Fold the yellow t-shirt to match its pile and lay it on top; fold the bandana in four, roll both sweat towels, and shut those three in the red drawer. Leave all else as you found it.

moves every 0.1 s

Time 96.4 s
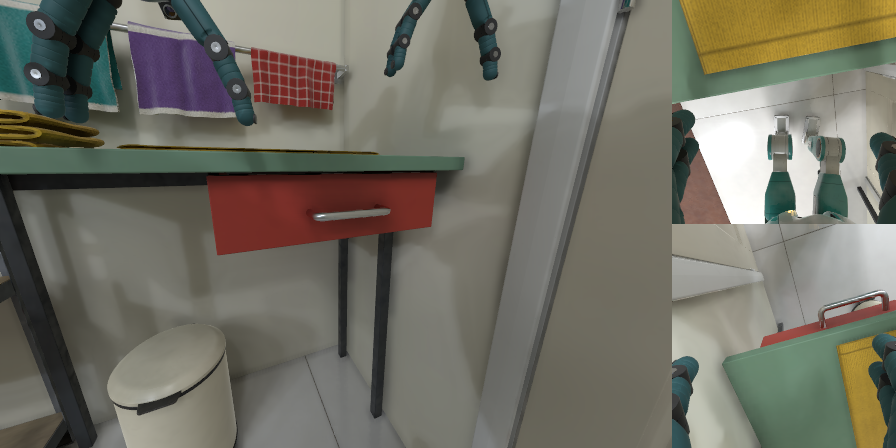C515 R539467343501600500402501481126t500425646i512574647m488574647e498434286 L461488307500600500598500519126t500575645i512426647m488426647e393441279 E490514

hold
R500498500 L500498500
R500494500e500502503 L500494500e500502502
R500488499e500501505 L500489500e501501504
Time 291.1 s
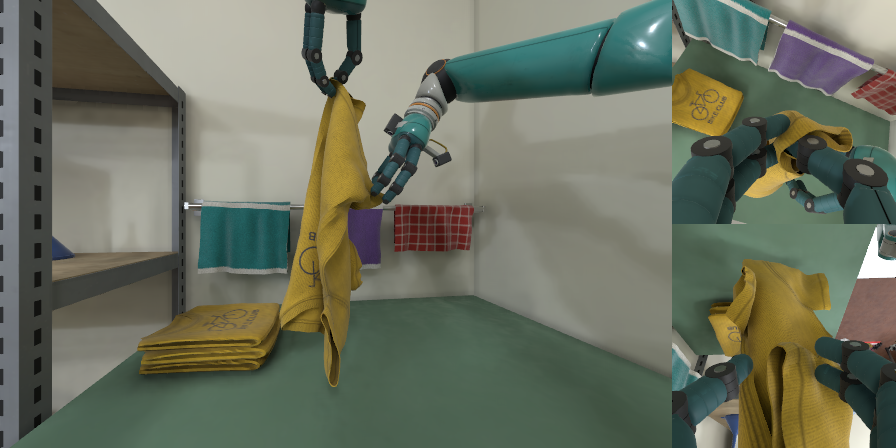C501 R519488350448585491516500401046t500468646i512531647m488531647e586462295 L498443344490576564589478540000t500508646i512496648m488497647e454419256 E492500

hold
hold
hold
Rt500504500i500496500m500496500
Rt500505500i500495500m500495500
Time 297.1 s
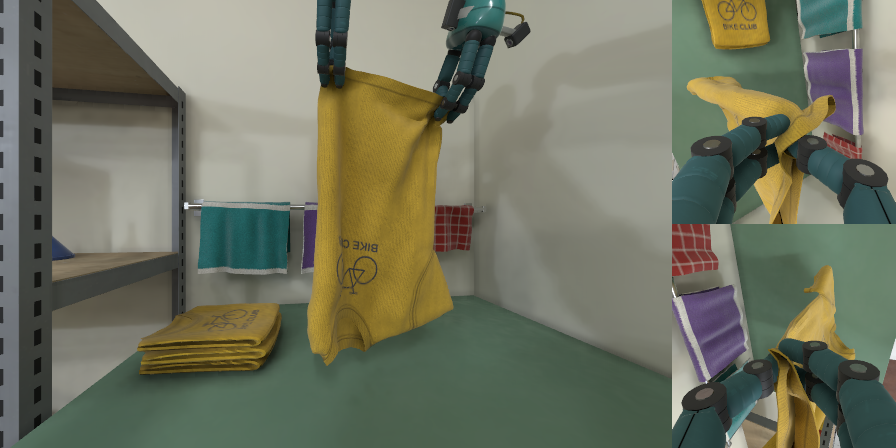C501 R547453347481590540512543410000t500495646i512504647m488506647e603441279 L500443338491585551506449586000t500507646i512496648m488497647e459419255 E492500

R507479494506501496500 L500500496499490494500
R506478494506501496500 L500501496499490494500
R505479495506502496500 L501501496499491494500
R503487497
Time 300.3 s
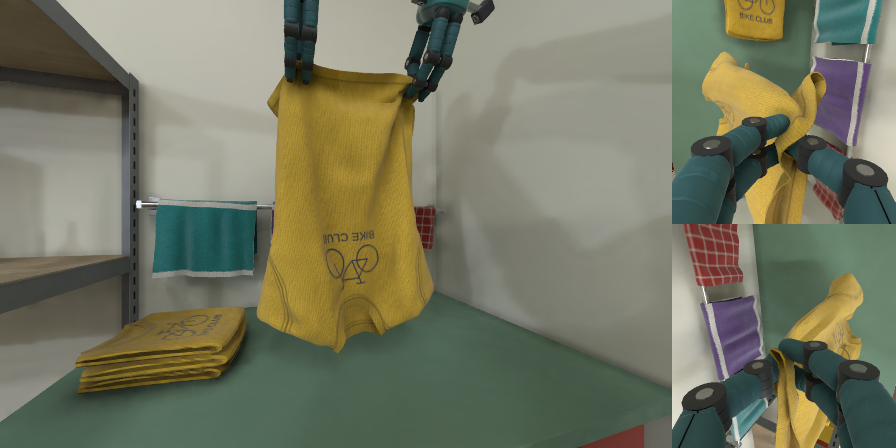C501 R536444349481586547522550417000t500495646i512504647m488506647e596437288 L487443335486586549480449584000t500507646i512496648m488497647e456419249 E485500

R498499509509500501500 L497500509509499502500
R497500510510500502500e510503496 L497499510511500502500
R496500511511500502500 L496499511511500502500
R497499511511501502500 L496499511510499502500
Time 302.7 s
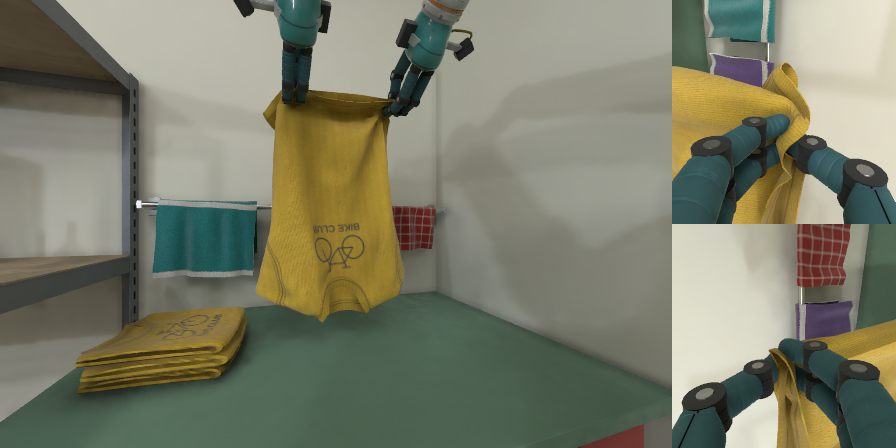C501 R531442367476547585513588455000t500495645i512504647m488506647e605449290 L481442353476547585487412545000t500507646i512496648m488497647e451414244 E485500

Re492522514
R500499500e490523514
Re488524514
Re486524514
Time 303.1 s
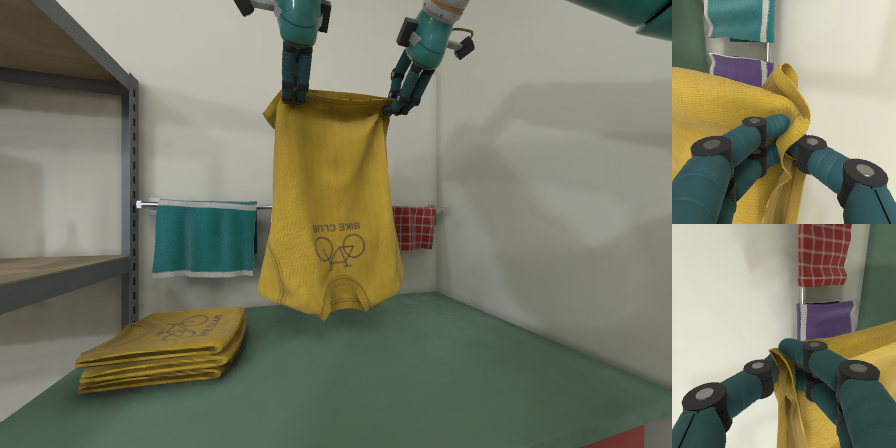C501 R531442367475547585513588455000t500495645i512504647m488506647e601459296 L481442353476547585487412545000t500507646i512496648m488497647e451414244 E485500

R500501501e484525514
R500500501e482525513
R500498500501500501500e480523512
Re477523511
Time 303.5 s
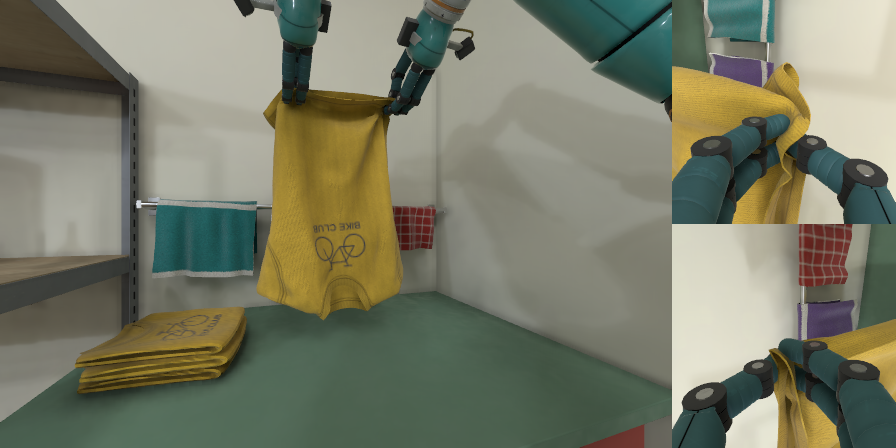C501 R531442367475547585513588455000t500495645i512504647m488506647e593470302 L481442353476547585487412545000t500507646i512496648m488497647e451414244 E485500

R500500500e474522511
Re472519509
Re471519508 L499501500
R500499500e474515506
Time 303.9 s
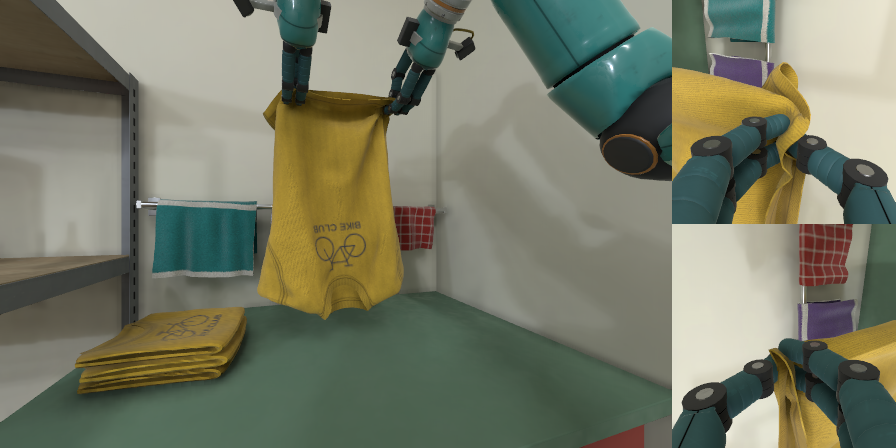C501 R531442367475547584513588455000t500495645i512504647m488506647e581479305 L481442353476547585487412545000t500507646i512496648m488497647e451414244 E485500

R500500500500501500500e485508503
hold
hold
hold
hold
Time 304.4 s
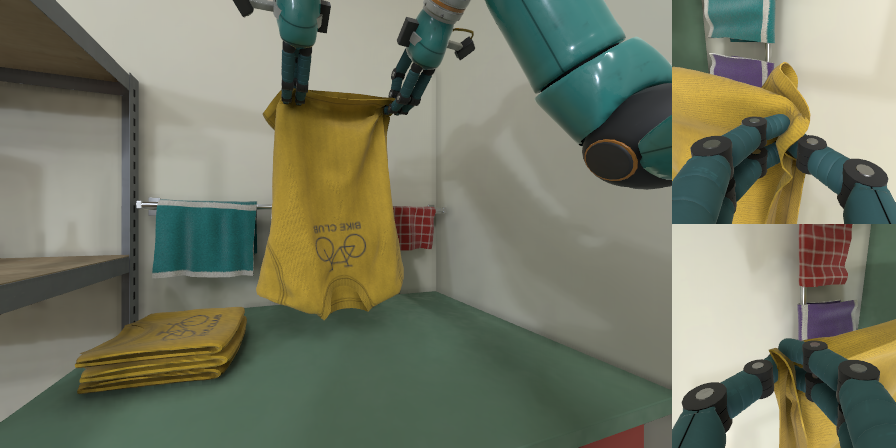C501 R531442367475547585513588455000t500495645i512504647m488506647e577481306 L481442353476547585487412545000t500507646i512496648m488497647e450414244 E485500

hold
R500500500
hold
B501499500
B506494498
B514486496
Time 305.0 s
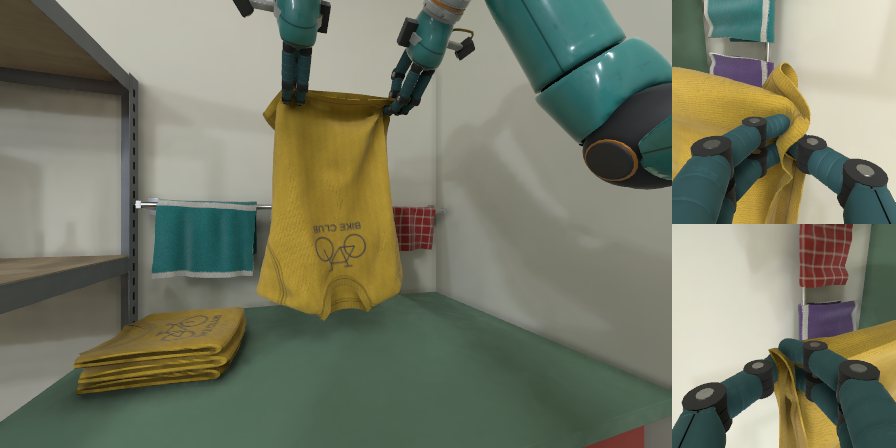C500 R531442367475547585513588455000t500495645i512504647m488506647e578481307 L481442352476547585487412545000t500507646i512496648m488497647e451414245 E485500

B522479494
B529473492
B532469490
B533468490
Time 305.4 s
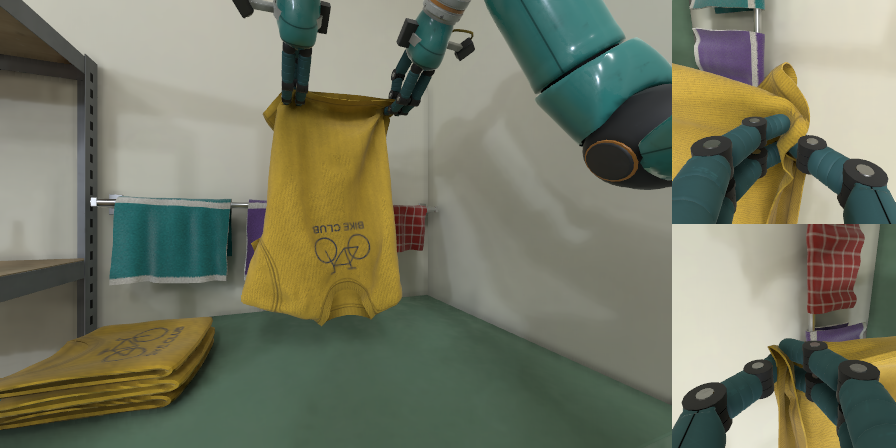C501 R531442367476547585513588455000t500495645i512504647m488506647e577481306 L481443353476547585487412545000t500507646i512496648m488497647e451414244 E485500

B531470491
B528474492
B522479494
B515486496
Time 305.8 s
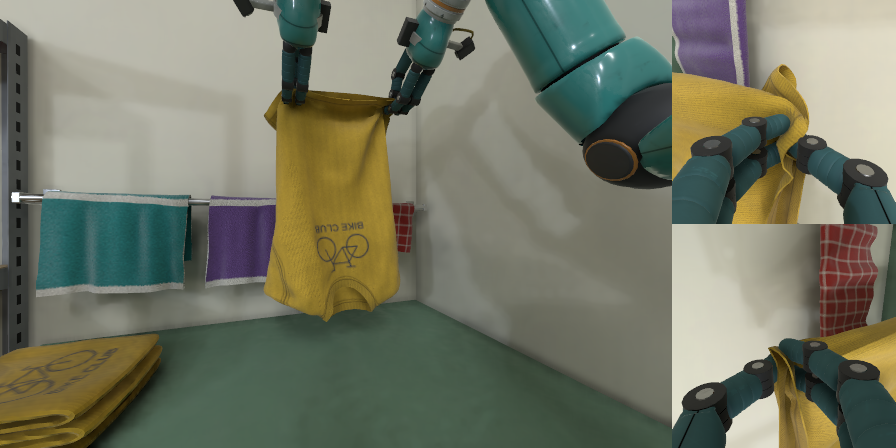C501 R531443367475547585513588455000t500495645i512504647m488506647e577481305 L481442353476547585487412545000t500507646i512496648m488497647e450414243 E485500

B507493498
hold
hold
hold
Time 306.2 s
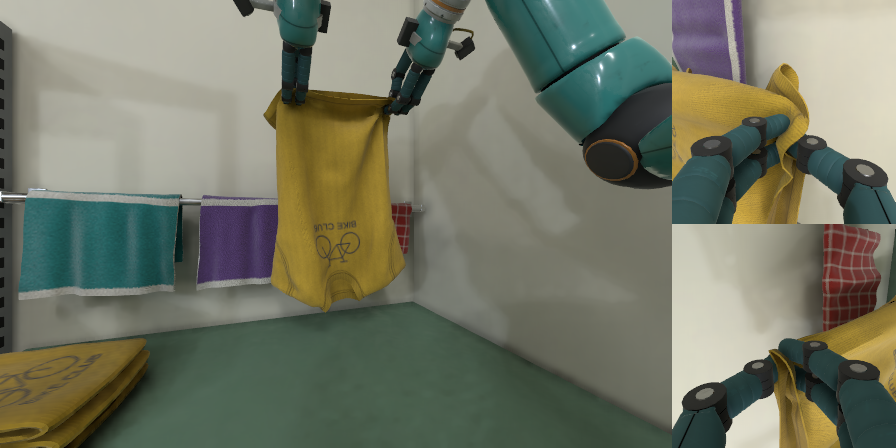C500 R531442367475547585513588455000t500495645i512504647m488506647e577481306 L481442353476547585487412545000t500507646i512496648m488497647e451414244 E485500

hold
hold
hold
hold
